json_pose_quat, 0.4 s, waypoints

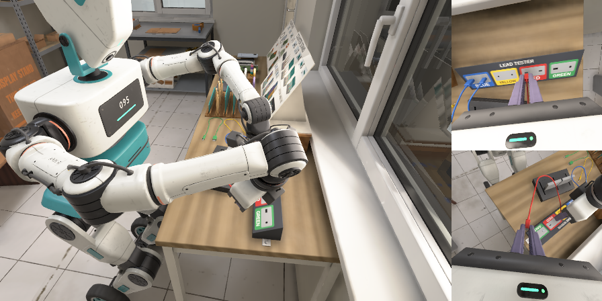R 544 -168 174, -27 36 -89, 57 80 15, 11. L 568 12 73, 13 4 -99, 15 -99 -1, 11. Base. Camera 608 -595 657, -20 77 -61, 97 25 0
{"right": {"position": [0.544, -0.168, 0.174], "rotation": [0.184, -0.281, -0.932, -0.139], "gripper": 0.011}, "left": {"position": [0.568, 0.012, 0.073], "rotation": [0.012, -0.995, -0.075, -0.068], "gripper": 0.011}, "base": [0.000, 0.000, 0.000]}

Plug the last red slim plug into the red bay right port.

{"right": {"position": [0.543, -0.168, 0.175], "rotation": [0.185, -0.276, -0.933, -0.138], "gripper": 0.000}, "left": {"position": [0.573, 0.013, 0.061], "rotation": [0.012, -0.995, -0.075, -0.069], "gripper": 0.000}}
